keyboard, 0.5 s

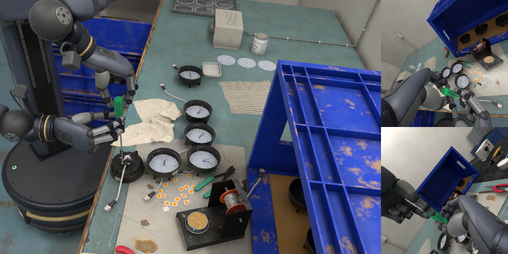R -123 540 612, 81 0 59, 59 0 -81, 12, tips 16 35 123, 24 62 125, 6 61 124, -10 43 56, -22 42 51. L -120 493 616, 1 100 1, -93 1 -36, 14, tips 15 -33 125, 25 -63 126, 5 -60 125, -10 -40 59, -21 -40 53. Camera 743, 6 67 74, 100 -9 0

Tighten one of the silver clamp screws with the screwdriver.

R> x12 L> z10 thumb 0 5 0 index -1 -3 0 middle 1 -6 1 ring 0 0 4 little -1 0 2
